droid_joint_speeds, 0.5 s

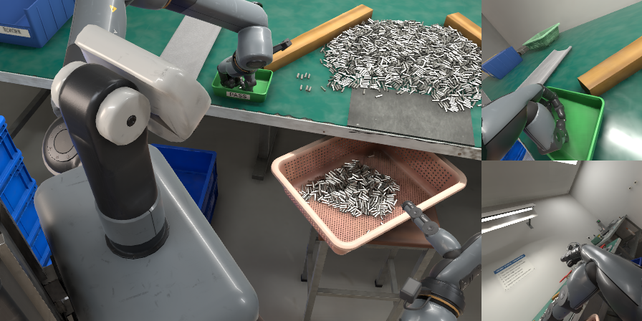R joints -9 41 -1 134 -139 10 -100, 488 -97 964, 45 89 5, 84 -44 33, 96, tips 17 -13 122, 29 106 124, 6 107 125, -18 107 121. L joints -60 134 31 88 -94 64 -56, 496 512 752, 14 -1 -99, 13 -99 3, 0, tips 18 -36 107, 24 -52 108, 6 -44 74, -13 -40 66. Torso joints 471. Camera -5 -308 1521, 35 58 -73, 85 -52 0

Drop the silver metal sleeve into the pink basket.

[0.00, 0.00, 0.00, 0.00, 0.00, 0.00, 0.00, 0.00, 0.000, 0.000, 0.000, 0.000, 0.000, 0.000, 0.000, 0.000, 0.000, 0.000, 0.000, 0.000, 0.10, -0.05, -0.01, 0.03, -0.01, 0.07, -0.04, 1.00, 0.001, 0.003, 0.002, 0.000, 0.000, 0.000, 0.000, 0.000, -0.009, 0.000, 0.000, -0.008, 0.000]
